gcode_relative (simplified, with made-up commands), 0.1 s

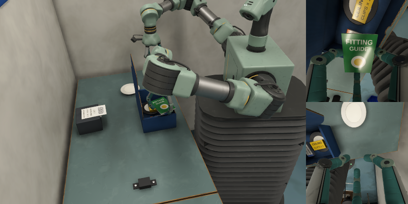R 443 -306 189, 0 0 -100, -49 -87 0, 40, tips 0 -28 147, 24 14 147, -24 14 147. L 386 14 119, 0 1 -100, -45 -89 -1, 80, tips 0 54 146, 39 -22 147, -38 -22 147. Base. Camera 348 885 796, 8 -80 -60, -100 -4 -7

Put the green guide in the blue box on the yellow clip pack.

T1 G91 G1 X0.0 Y0.0 Z0.0 A0.0 B0.0 C0.0 S40.3
T2 G91 G1 X9.4 Y-19.7 Z0.5 A0.0 B0.1 C-4.1 S65.0
